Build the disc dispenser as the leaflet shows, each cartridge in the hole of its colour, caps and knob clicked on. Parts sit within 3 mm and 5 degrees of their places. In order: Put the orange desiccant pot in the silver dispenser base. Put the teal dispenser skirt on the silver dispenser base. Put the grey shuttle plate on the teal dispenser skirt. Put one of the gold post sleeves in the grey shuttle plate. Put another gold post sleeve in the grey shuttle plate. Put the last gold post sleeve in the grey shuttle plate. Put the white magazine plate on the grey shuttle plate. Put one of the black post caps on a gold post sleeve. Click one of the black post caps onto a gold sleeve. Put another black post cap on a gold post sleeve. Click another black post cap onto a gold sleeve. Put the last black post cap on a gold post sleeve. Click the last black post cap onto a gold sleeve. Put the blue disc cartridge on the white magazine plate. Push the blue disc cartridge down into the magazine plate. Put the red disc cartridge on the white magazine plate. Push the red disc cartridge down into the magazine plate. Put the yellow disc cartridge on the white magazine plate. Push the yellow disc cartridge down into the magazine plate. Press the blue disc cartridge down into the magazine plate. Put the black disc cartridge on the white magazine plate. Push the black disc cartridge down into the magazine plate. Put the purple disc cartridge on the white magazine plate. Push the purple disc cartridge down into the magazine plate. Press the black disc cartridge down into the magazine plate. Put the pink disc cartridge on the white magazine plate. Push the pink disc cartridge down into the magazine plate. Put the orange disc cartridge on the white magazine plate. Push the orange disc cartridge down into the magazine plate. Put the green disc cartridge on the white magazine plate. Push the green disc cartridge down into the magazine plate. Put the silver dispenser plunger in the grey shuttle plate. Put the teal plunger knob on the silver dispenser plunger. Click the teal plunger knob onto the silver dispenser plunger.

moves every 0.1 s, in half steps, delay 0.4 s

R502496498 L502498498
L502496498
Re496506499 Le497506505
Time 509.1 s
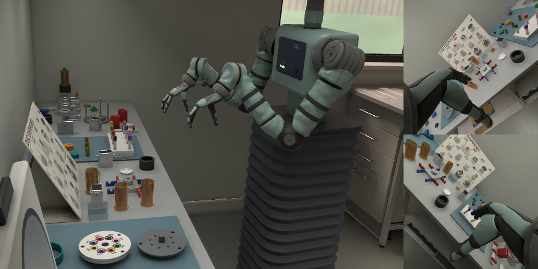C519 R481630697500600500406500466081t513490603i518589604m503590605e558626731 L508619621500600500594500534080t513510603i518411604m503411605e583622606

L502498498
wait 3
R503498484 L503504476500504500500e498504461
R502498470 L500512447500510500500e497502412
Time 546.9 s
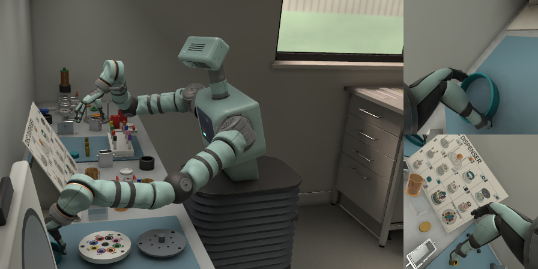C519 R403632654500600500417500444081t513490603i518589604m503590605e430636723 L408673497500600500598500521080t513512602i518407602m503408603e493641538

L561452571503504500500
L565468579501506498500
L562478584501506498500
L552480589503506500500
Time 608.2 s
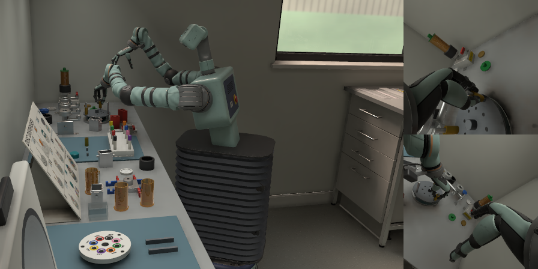C519 R399620859500600500404500473081t513490603i518589604m503590605e468630865 L377660817499600501583501444007t513472604i520454605m505450605e428627736

Lt500497499i500501499m500502499
Lt500501500i500499500m500499500
Li499498500m500499500
Lt500502500i499498500m500498500
L502494496t500502500i500498500m500498500
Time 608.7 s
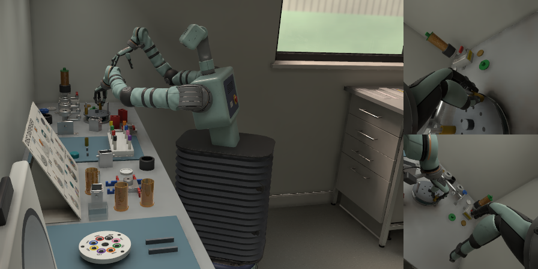C519 R399620859500600500404500473081t513490603i518589604m503590605e468630865 L378662817499600501583501444007t513472604i520454605m505450605e429629736

L502476496t500506500i500493500m500494500
L502454496t500508500i500488500m500493500
L504442497t500505500i500491500
L505440489
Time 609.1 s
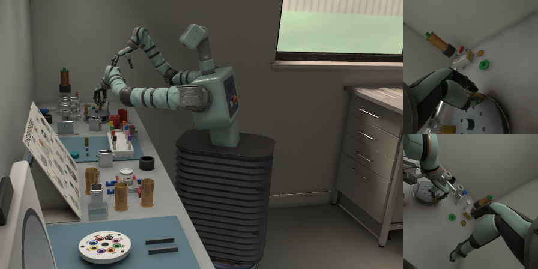C519 R399620859500600500404500473081t513490603i518589604m503590605e468630865 L378662817499600501583501444011t513474604i520451606m505448606e429629736

L505442462
L506448432e474492436
L507468408
L509490392
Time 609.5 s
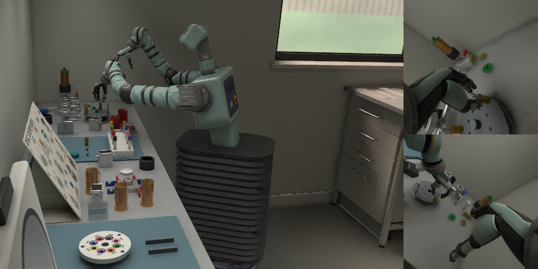C519 R399620859500600500404500473081t513490603i518589604m503590605e468630865 L378654817499600501583501444026t513480604i520441606m505441606e428625736

L512504389
L512508391
L509510392
L510512390498500498500
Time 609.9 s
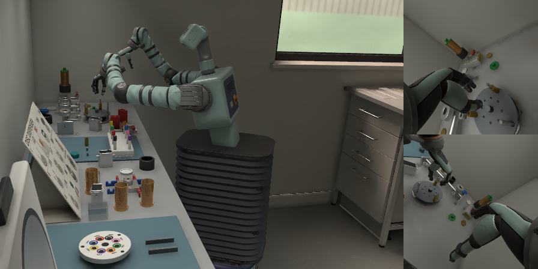C519 R399620859500600500404500473081t513490603i518589604m503590605e468630865 L379644804498600502583502444027t513481604i520440606m506440606e423623723

L512512391
L512512391
L509512392498500498500
L509512392
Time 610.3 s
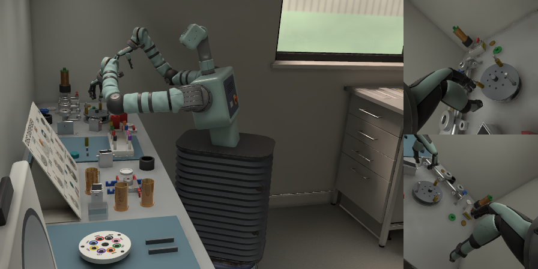C519 R399620859500600500404500473081t513490603i518589604m503590605e468630865 L380646780498600502583503444028t513481604i520440606m506440606e421629700

L510512390
L510512390498500498500
L511512393e552504420
L511512393e558502425
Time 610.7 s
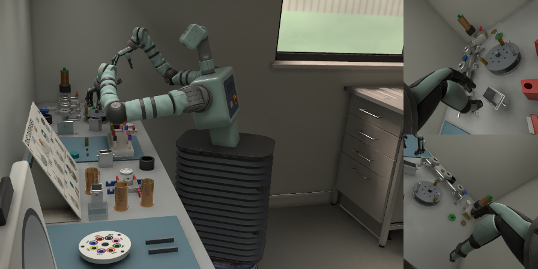C519 R399620859500600500404500473081t513490603i518589604m503590605e468630865 L382649757498600501583502444028t513481604i520440606m506440606e425632677

L509512392e562494427
L509514394e565490434
L510526403498500498500e561496445
L508538416
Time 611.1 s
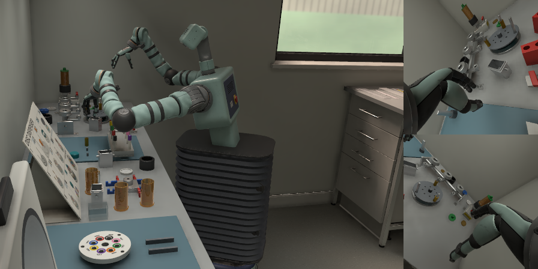C519 R399620859500600500404500473081t513490603i518589604m503590605e468630865 L384652733499600501583501444028t513481604i520440606m506440606e436633657

L506546452
L502542482
L502524498
L504506500
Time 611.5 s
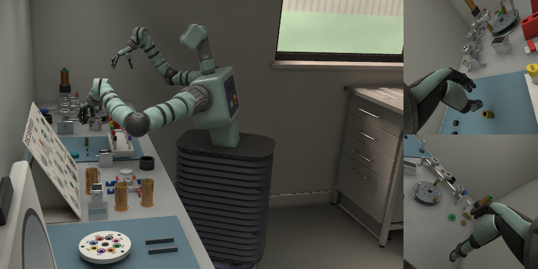C519 R399619858500600500404500473081t513490603i518589604m503590605e468630865 L386656710500600501583501444028t513481604i520440606m506440606e451631641

hold
L502496500
L502498502
L504508502
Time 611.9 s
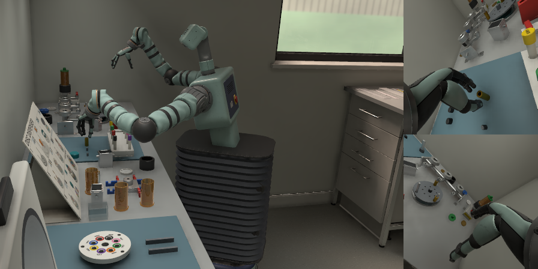C519 R399620858500600500404500473081t513490603i518589604m503590605e468630865 L386665703500600500583500444028t513481604i520440606m505440606e457634638

L504516502
L504520502
L504520502
L502510500
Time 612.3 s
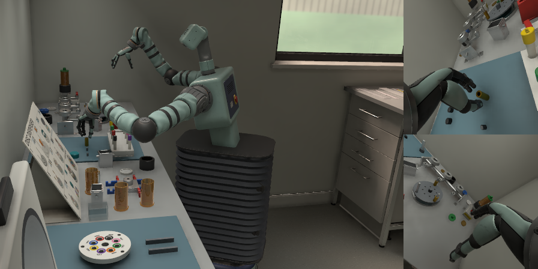C519 R399619858500600500404500473081t513490603i518589604m503590605e468630865 L387665703500600500583500444028t513481604i520440606m505440606e457634638

hold
hold
hold
hold
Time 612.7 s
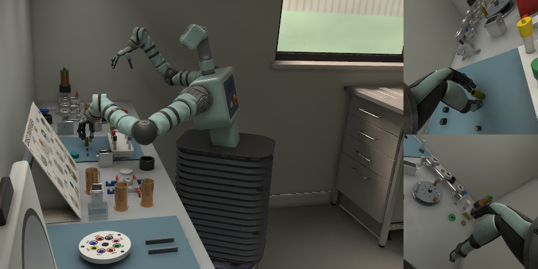C519 R399620858500600500404500473081t513490603i518589604m503590605e468630865 L387670704500600500583500444028t513481604i520440606m506440606e457637638

hold
L501498504
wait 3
L502496502t500494500i500506500m500506500
L500496504
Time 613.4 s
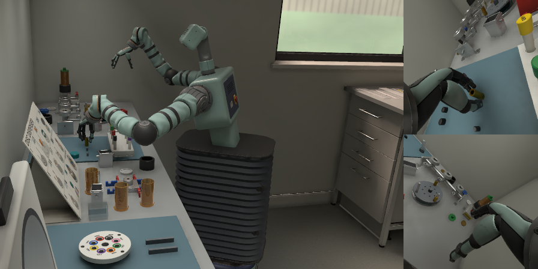C519 R399620858500600500404500473081t513490603i518589604m503590605e468630865 L387671704500600500583500444028t513481604i520440606m506440606e457637639

Li500506500m500506500
Lt500496500i500506500m500506500
Lt500496500i500506500m500506500
Lt500496500
Lt500499499i500502499m500502499
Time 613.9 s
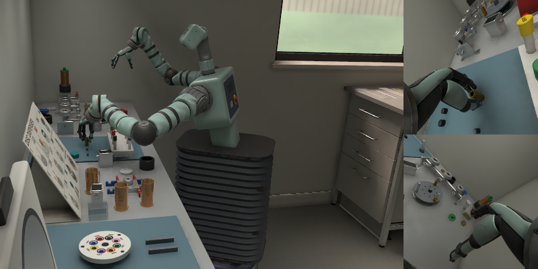C519 R399620858500600500404500473081t513490603i518589604m503590605e468630865 L386671705500600500583500444020t513477604i520444606m506445606e456637639

Lt500494498i500503499m500503498
Lt501489496i499505498m499505497
L502492500t501488496m499505497
L502474500t501488496i499505498m500506497
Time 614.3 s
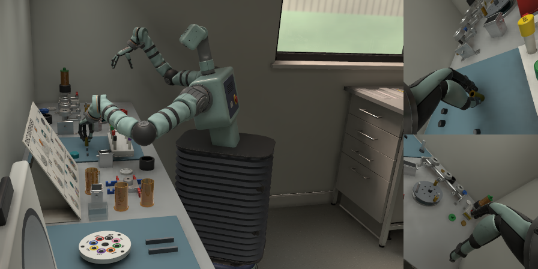C519 R399620858500600500404500473081t513490603i518589604m503590605e468630865 L386671705500600500583500444011t513474605i520450606m506450606e456637639

L502454500t501490497
L503436506t500490497
L503426521
L504426547
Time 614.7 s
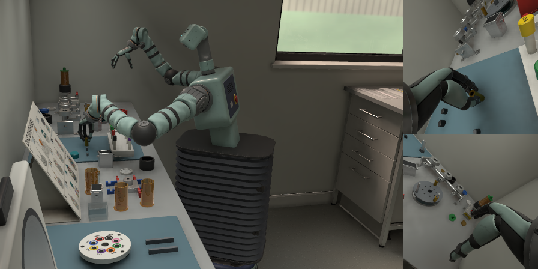C519 R399620858500600500404500473081t513490603i518589604m503590605e468630865 L386670705500600500583500444008t513472604i520452605m505451605e456637639

L505430575e440488547
L506444594e432498562
L507460602e431500570
L507470606e432500578
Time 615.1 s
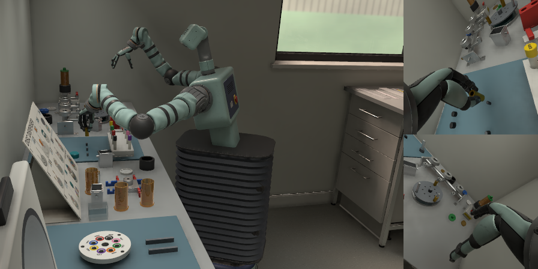C519 R399619858500600500404500473081t513490603i518589604m503590605e468630865 L386658707500600500583500444008t513472604i520452605m506451605e453630640

L507476608e437500585
L507478608e444498590
L509480606e450496593
L509482606
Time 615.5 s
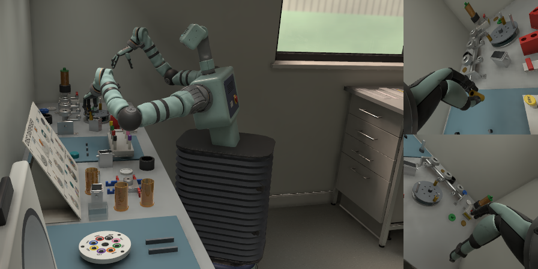C519 R399620858500600500404500473081t513490603i518589604m503590605e468630865 L387646726500600500583499444008t513472604i520452605m506451605e440627652

L507482608
L507480608
L507482606
L507482606
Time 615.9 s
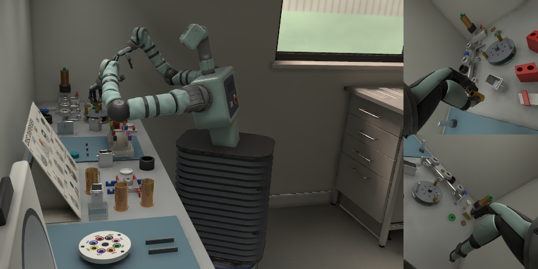C519 R399620859500600500404500473081t513490603i518589604m503590605e468630865 L388642750501600499583499444008t513472604i520452605m506451605e427626671

L507484604
L508494600e503500601
L507506590
L505522559
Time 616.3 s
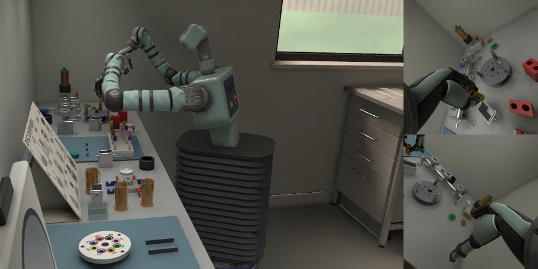C519 R399620859500600500404500473081t513490603i518589604m503590605e468630865 L389639775501600499583499444008t513472604i520452605m506451605e420622693

L501532524
L500526504
L500516498
L502508496
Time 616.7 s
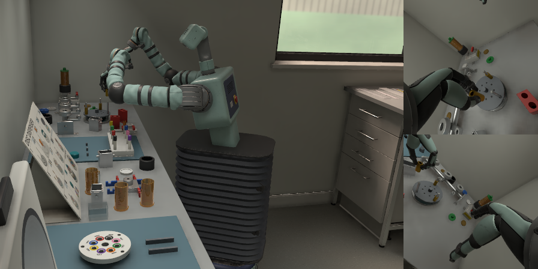C519 R399620859500600500404500473081t513490603i518589604m503590605e468630865 L391638797501600499583499444008t513472604i520452605m506451605e421619715

L502504496
hold
hold
hold
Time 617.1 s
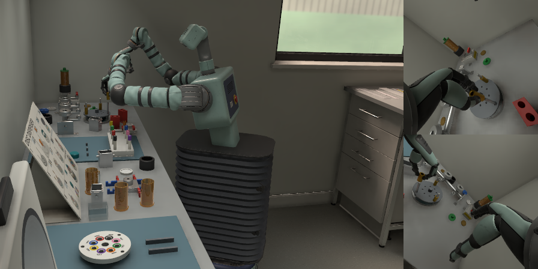C519 R399620859500600500404500473081t513490603i518589604m503590605e468630865 L390644801500600500583500444008t513472604i520452605m506451605e422623718

hold
hold
L502496496
L503496494
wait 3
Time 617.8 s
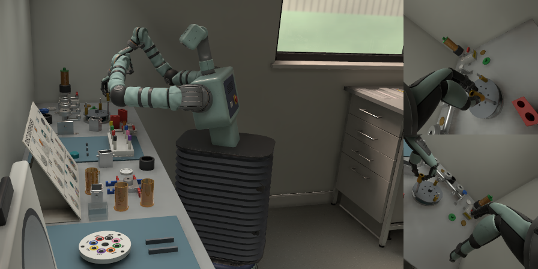C519 R399620859500600500404500473081t513490603i518589604m503590605e468630865 L390645801500600500583500444008t513472604i520452605m506451605e421624717

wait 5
L502498498500500502500
L500498498501500504500
L500498498503500504500
L500498496503500504500
L502502496
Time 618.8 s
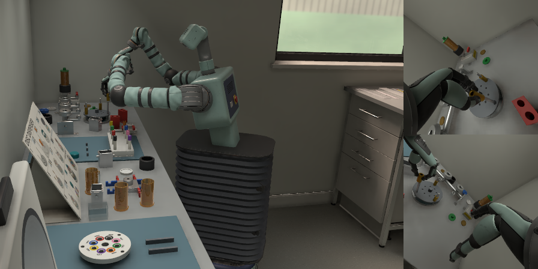C519 R399620859500600500404500473081t513490603i518589604m503590605e468630865 L390645800500600500583500444008t513472604i520452605m506451605e421624717

L502508498
L502510498
L502510498
L502506498
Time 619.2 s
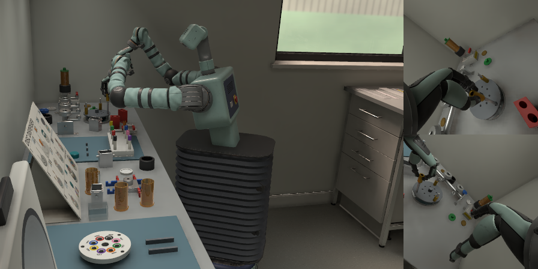C519 R399620859500600500404500473081t513490603i518589604m503590605e468630865 L390645800497600502583504444008t513472604i520452605m506451605e421625716

hold
L502496496t499489497m499505498
hold
L502498496
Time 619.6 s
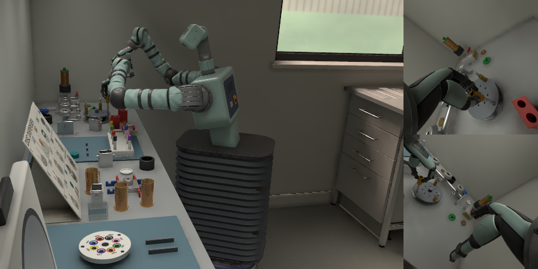C519 R399620859500600500404500473081t513490603i518589604m503590605e468630865 L390648801497600502583504444008t513472604i520452605m506451605e421626716

L502514498
L500530498
L500540496
L502544496
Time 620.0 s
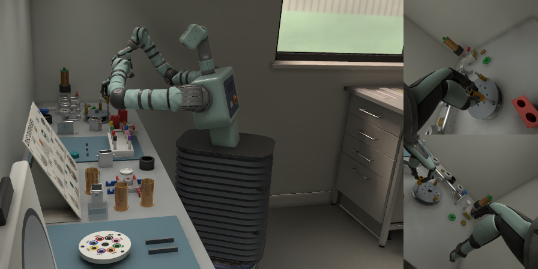C519 R399620859500600500404500473081t513490603i518589604m503590605e468630865 L390648801497600502583504444007t513471604i520452605m505451605e421627716

L500540498
L500530496
L500516496
hold
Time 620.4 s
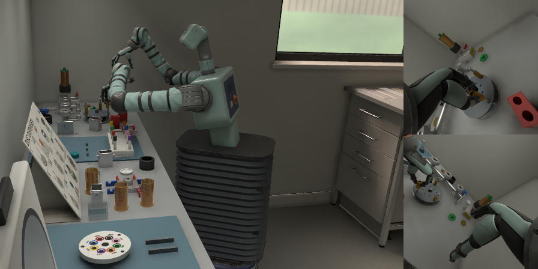C519 R399620859500600500404500473081t513490603i518589604m503590605e468630865 L390656801497600502583504444007t513471604i520452605m505451605e422630715

hold
hold
Lt500495498i499503499m500503499
Lt499500500i500501500m500500501
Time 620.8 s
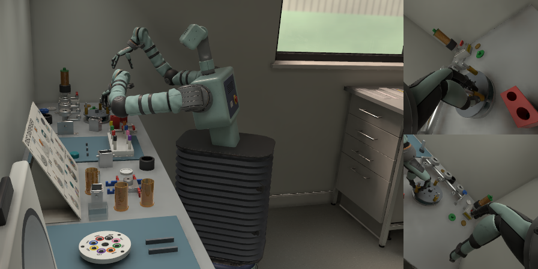C519 R399620859500600500404500473081t513490603i518589604m503590605e468630865 L390662801497600502583504444007t513471604i520452605m505451605e423635714

Lt500501500i500499500m500499500
Lt500501500i500498500m500498500
Lt500502500i500497500m500497500
L502492498t500502500i500497500m500497500
L502476498t500508500i500491500m500491500
L504456497
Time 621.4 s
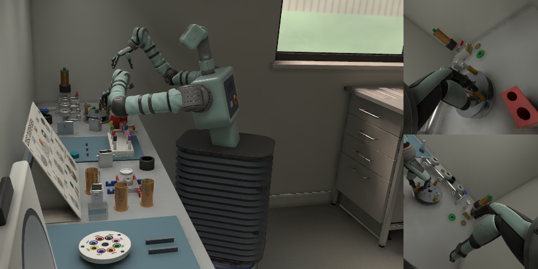C519 R399620859500600500404500473081t513490603i518589604m503590605e468630865 L390662801497600502583504444010t513473604i520451605m505450606e423635714

L502444496i500493500
L501440492
L496440467500504500500
L490442436500508500500
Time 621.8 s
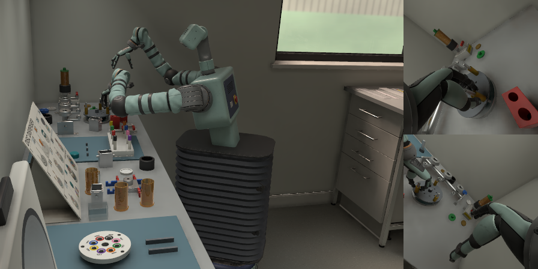C519 R399620859500600500404500473081t513490603i518589604m503590605e468630865 L390660801497600502583504444018t512476604i520446605m505446606e423634714

L487462412498512500500
L483482397498514498500
L481494393498514498500
L481500393498514498500
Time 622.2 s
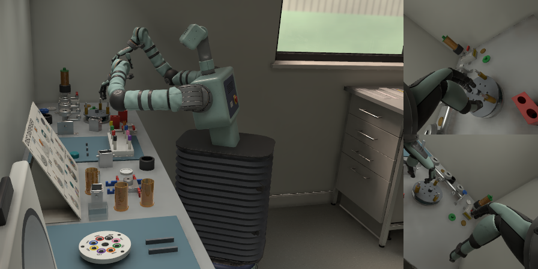C519 R399620859500600500404500473081t513490603i518589604m503590605e468630865 L389648798497600502582504443029t512482604i520439605m505440606e421627712

L481502395498514498500
L481502395498514498500
L483502395498514498500
L482502401498514498500
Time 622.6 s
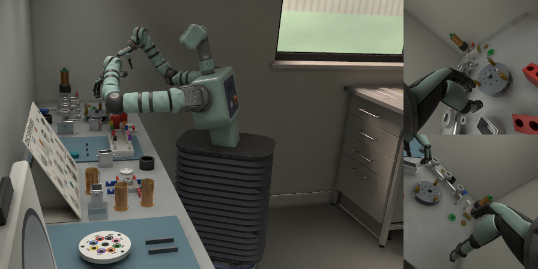C519 R399620859500600500404500473081t513490603i518589604m503590605e468630865 L385643777497600501576503435029t512482604i520439605m505440606e421627693

L486502420498510498500
L491502444498506500500
L498498471500504500500
L501496492
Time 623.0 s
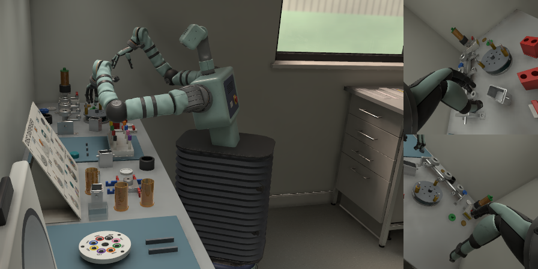C519 R399620859500600500404500473081t513490603i518589604m503590605e468630865 L381644753499600501569502427029t512482604i520439605m505440606e426629674

hold
hold
hold
hold
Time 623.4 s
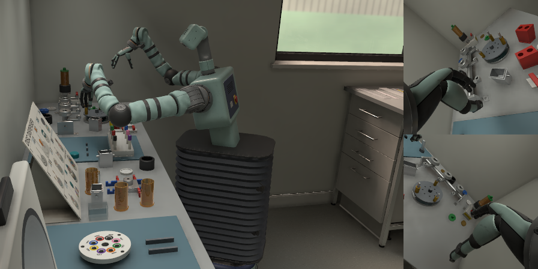C519 R399620858500600500404500473081t513490603i518589604m503590605e468630865 L378644740499600501564501423029t512482604i520439605m505440606e430629665

hold
L502498502
hold
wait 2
B500503504
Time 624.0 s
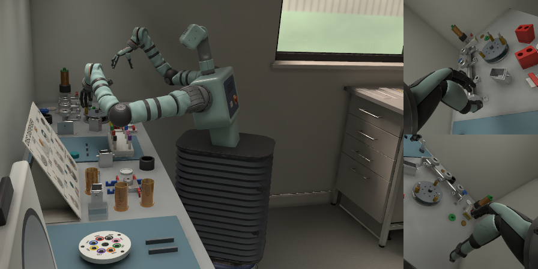C519 R399620859500600500404500473081t513490603i518589604m503590605e468630865 L378645740499600501564501423029t512482604i520439605m505440606e430629665

B498511516
B496522533
B493533548
B491541559
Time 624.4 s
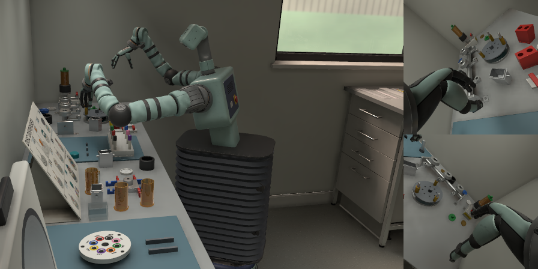C519 R399620858500600500404500473081t513490603i518589604m503590605e468630865 L378645741499600501564501423029t512482604i520439605m505440606e430629666

L504498491 B491544564
B491543563
B492539558
B493532547
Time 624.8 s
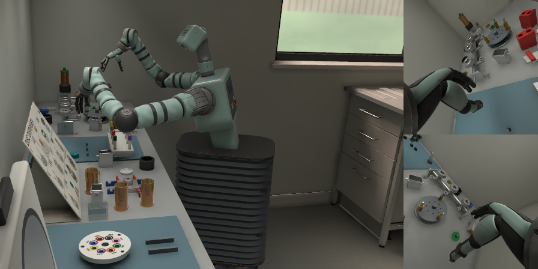C519 R387620831500600500408500462081t513490603i518589604m503590605e457630849 L380645711499600500573501431029t512482604i520439605m505440606e439629646

B496522532
B498510516
B500507511
B503514521
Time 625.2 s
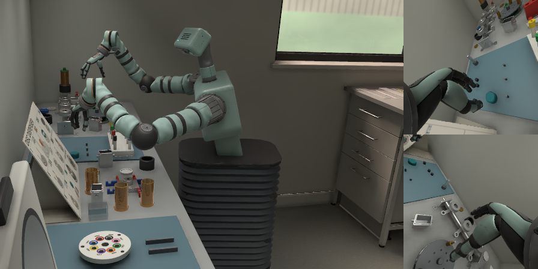C519 R375619781500600500416500445081t513490603i518589604m503590605e440630813 L391645663499600501584501446029t512482604i520439605m505440606e460629611

B505526537
B506536551
B507543560
B507545563
